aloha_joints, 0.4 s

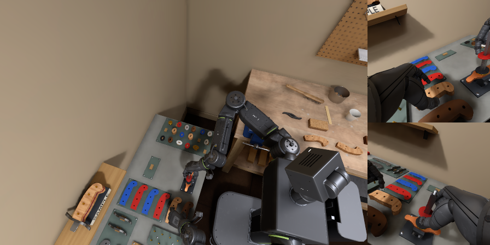R joints 97 43 -108 132 38 -63 119, 460 -39 103, 6 42 -90, 100 -9 3, 14, tips 13 21 104, 13 57 105, 6 38 53, -9 36 47, -18 35 42. L joints 107 58 -125 128 42 -37 97, 474 123 84, 0 -40 -92, -99 12 -5, 24, tips 13 -14 104, 13 -64 106, 6 -36 62, -8 -34 55, -18 -33 50. Torso joints 741. Base. Camera 409 237 1122, 14 -50 -86, -97 -25 -1
[1.869, 1.006, -2.176, 2.231, 0.726, -0.643, 1.687, 0.29, 0.013, -0.014, 0.104, 0.013, -0.064, 0.106, 0.006, -0.036, 0.062, -0.008, -0.034, 0.055, -0.018, -0.033, 0.050, 1.687, 0.743, -1.891, 2.295, 0.665, -1.102, 2.084, 0.17, 0.013, 0.021, 0.104, 0.013, 0.057, 0.105, 0.006, 0.038, 0.053, -0.009, 0.036, 0.047, -0.018, 0.035, 0.042, 0.741, 0.000, 0.000, 0.000]

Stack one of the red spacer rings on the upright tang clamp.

[1.872, 1.007, -2.177, 2.233, 0.730, -0.643, 1.686, 0.29, 0.013, -0.014, 0.104, 0.013, -0.065, 0.106, 0.006, -0.036, 0.062, -0.008, -0.034, 0.055, -0.018, -0.033, 0.050, 1.570, 0.728, -1.935, 2.254, 0.509, -1.078, 2.125, 0.15, 0.012, 0.020, 0.104, 0.013, 0.058, 0.105, 0.006, 0.038, 0.052, -0.009, 0.035, 0.048, -0.018, 0.035, 0.043, 0.740, 0.000, 0.000, 0.000]
